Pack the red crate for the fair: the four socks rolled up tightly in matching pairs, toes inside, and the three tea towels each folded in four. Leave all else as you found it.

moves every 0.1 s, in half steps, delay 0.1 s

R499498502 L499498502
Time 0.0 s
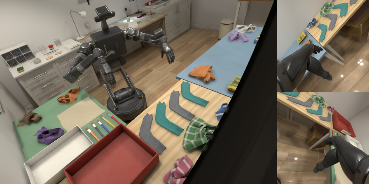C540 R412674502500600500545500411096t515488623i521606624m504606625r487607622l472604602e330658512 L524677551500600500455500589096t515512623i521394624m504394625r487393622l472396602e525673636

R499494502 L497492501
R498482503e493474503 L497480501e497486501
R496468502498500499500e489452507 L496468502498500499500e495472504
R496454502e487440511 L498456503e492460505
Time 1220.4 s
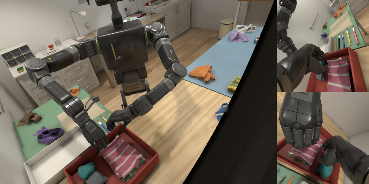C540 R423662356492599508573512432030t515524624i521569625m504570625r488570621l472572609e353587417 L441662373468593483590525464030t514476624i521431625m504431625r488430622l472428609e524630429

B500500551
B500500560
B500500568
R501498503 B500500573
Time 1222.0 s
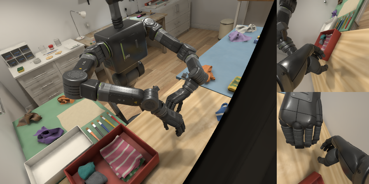C540 R507662364488599502598512485030t515524624i521569625m504570625r488570621l472572609e415587375 L513662388483593468595525521030t514476624i521431625m504431625r488430622l472428609e550630482

R521506520499502490500t501506499i500497499m500498499 L520492537501488505500
R532510529497502486500t500502500i500498500m500498500r500499500l500498500 L530490558502484508500t500505500i500495500m500495500r500495500l500495500
R539514533495502481500t501505499i500497500m500498500r500499500l501499500 L537486571501480510500t500502500i500498500m500498500r500498500l500498500
R541516536495504478500t501512497i500494499m500496499 L543484580502474513500t500505500i500495500m500495500r500495500l500496500
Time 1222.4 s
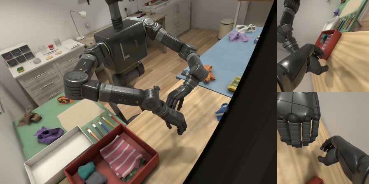C540 R512664366494600501599506484023t515528624i521566625m504567625r488567621l472568609e417588375 L516661395482593468592527528036t515479624i521428625m504428625r488427622l472425609e555633490

R544520540496504476500t500502500i500499500m500499500 L544484585503472514500i500497500r500497500l500497500e543512603
R544520543497502475500t499497501 L541484583503474514500e537504602
R545520541496502476500m500501501 L540486578504474512500
R545520541496504479500 L537488571504472512500
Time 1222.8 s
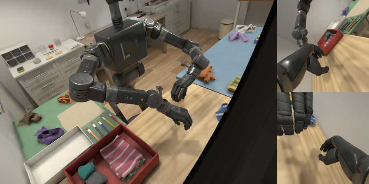C540 R522668374511599498598489482017t515532624i521564625m504565625r488566621l473568609e420593375 L525658412480592465582535546044t515483624i521424625m504423625r487423622l472421609e564636512

R544522540496504484500 L533490566503472514500
R544524543496502484500 L527492560503474514500
R545522541496502484500 L522494553503474514500
R544524540495504485500e528562515 L518496544502476520500
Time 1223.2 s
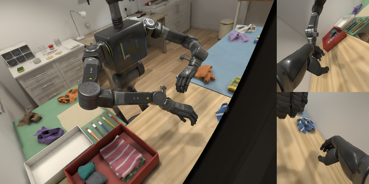C540 R532673383524597495595476480021t515529624i521565625m504565626r488566621l473568609e424607375 L532656426479591464567541562045t515483624i521424625m504423625r487423622l472421609e567636532

R542524539497504486500 L515498537501480526500
R544526540498502485500 L514500534501482529500
R542528542496502484500 L514500534501484529500
R541526541495504485500 L513500533500484528500
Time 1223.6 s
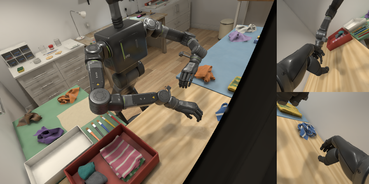C540 R542679391534594492591465479021t515529624i521565625m504565626r488566621l473568609e430620379 L536656434469587461548550572045t515483624i521424625m504423625r487423622l472421609e566636545

R541526541495504485500 L512502535499482529500
R541526541496502484500e529560536 L510502534500482531500
R541526541498502485500e531558542 L511500532501484529500
R542526539497504486500e532560547 L510500530500484528500
